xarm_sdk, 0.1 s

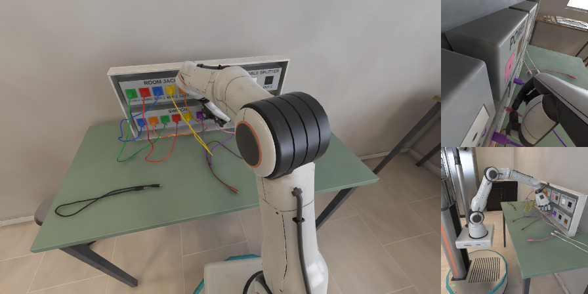R 714 109 86, 37 22 -90, 8 -98 -20, 0, tips 25 53 155, 27 78 157, 9 64 88, -14 62 78, -32 60 71. Base. Camera 23 149 583, 71 -7 -70, -10 -100 0
arm.set_servo_cartesian([713.8, 109.2, 86.1, -167.3, -22.3, -0.2])
arm.set_gripper_position(0)
arm.move_thumb(25.0, 52.8, 155.1)
arm.move_index(27.4, 77.9, 157.1)
arm.move_middle(8.8, 64.4, 87.6)
arm.move_ring(-14.3, 61.7, 77.9)
arm.move_little(-31.7, 59.9, 70.9)
base.move(0.0, 0.0, 0.0)

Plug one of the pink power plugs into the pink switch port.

arm.set_servo_cartesian([714.4, 109.9, 85.6, -167.4, -22.2, -0.2])
arm.move_thumb(31.0, 79.3, 139.6)
arm.move_index(32.5, 52.5, 138.1)
arm.move_ring(-14.7, 61.3, 78.2)
arm.move_little(-30.9, 59.4, 71.4)
base.move(-0.1, 0.0, 0.0)
